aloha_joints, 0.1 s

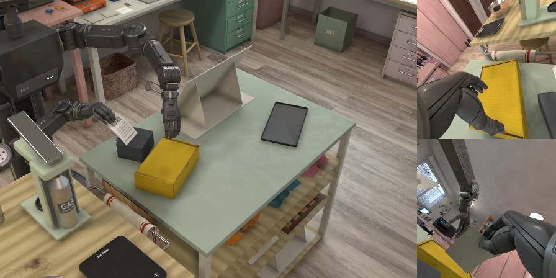R joints 41 21 -75 122 -46 -68 75, 493 61 988, 84 27 -47, 44 14 88, 0, tips 13 35 104, 18 45 105, 3 43 105, -10 42 101, -23 41 92. L joints 99 31 -105 59 114 -56 -13, 665 171 964, -15 -2 -99, -79 60 11, 70, tips 13 2 104, 18 -80 105, 3 -81 105, -10 -81 102, -23 -80 89. Torso joints 675. Base. Camera 1660 -806 2027, -49 61 -62, 77 64 1
[1.721, 0.546, -1.830, 1.027, 1.992, -0.973, -0.226, 0.87, 0.013, 0.002, 0.104, 0.018, -0.080, 0.105, 0.003, -0.081, 0.105, -0.010, -0.081, 0.102, -0.023, -0.080, 0.089, 0.717, 0.373, -1.300, 2.132, -0.794, -1.183, 1.308, 0.00, 0.013, 0.035, 0.104, 0.018, 0.045, 0.105, 0.003, 0.043, 0.105, -0.010, 0.042, 0.101, -0.023, 0.041, 0.092, 0.675, 0.000, 0.000, 0.000]

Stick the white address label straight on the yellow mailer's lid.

[1.692, 0.605, -1.829, 1.012, 1.983, -0.958, -0.243, 0.87, 0.013, 0.002, 0.104, 0.018, -0.080, 0.105, 0.003, -0.081, 0.105, -0.010, -0.081, 0.102, -0.023, -0.080, 0.089, 0.784, 0.284, -1.267, 1.915, -0.786, -1.096, 1.374, 0.00, 0.013, 0.045, 0.101, 0.017, 0.040, 0.103, 0.004, 0.039, 0.103, -0.010, 0.042, 0.101, -0.023, 0.042, 0.092, 0.675, 0.000, 0.000, 0.000]
